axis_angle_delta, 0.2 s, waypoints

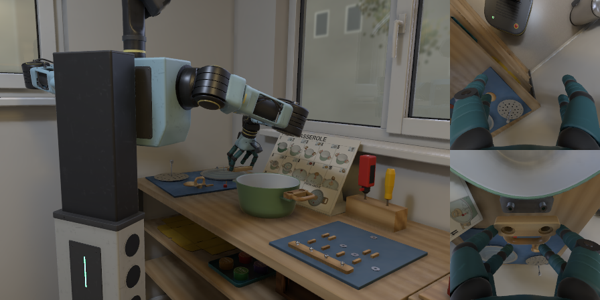R 552 -118 147, 18 33 -93, -87 49 1, 86, tips 18 -48 131, 19 54 130, -19 31 131, -19 -28 131. L 350 288 288, -1 0 -100, -30 95 0, 112, tips 19 66 131, 19 -66 131, -19 -66 131, -19 66 131. Base. Camera -799 -678 446, 89 42 -16, 42 -91 1

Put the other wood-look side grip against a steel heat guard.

right position: -0.8 -1.3 -0.8; rotation: 0.88 -0.48 0.00 4.9; gripper: 7.1; thumb: 0.0 1.8 -0.1; index: -0.1 -2.9 0.0; middle: 0.0 -0.6 -0.1; ring: 0.0 0.5 -0.1
left position: 0.0 -0.1 0.0; rotation: 0.17 -0.18 -0.97 0.5
base: 0.0 -0.1 0.0
